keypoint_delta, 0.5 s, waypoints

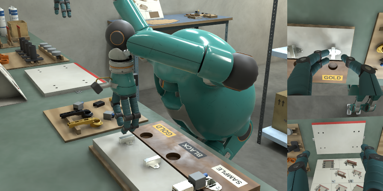R -369 156 1493, 0 100 0, 51 0 -86, 126, tips 0 -75 146, 12 74 147, -12 74 147. L -58 371 781, 0 100 0, -49 0 87, 29, tips 0 24 145, 12 -22 146, -12 -22 146. Base. Camera 447, -1 35 94, 100 2 0

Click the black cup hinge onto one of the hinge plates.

R500500500 L403483617498500504503500496t500501500i500499500m500500500
